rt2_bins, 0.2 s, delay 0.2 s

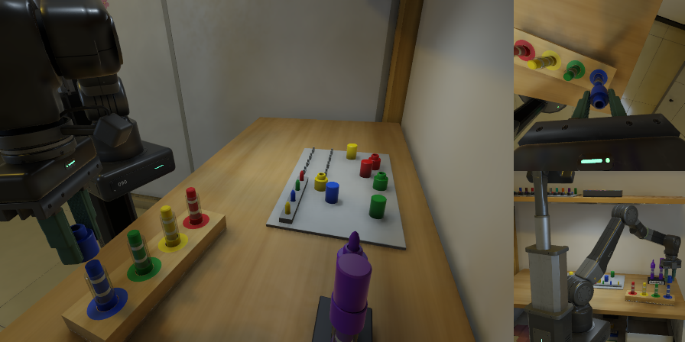R 586 -326 149, 0 0 -100, 60 -80 0, 32. Base. Camera 934 -409 370, -55 71 -44, 81 59 -5

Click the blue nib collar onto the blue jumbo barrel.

0 128 128 127 128 128 128 208 128 128 128
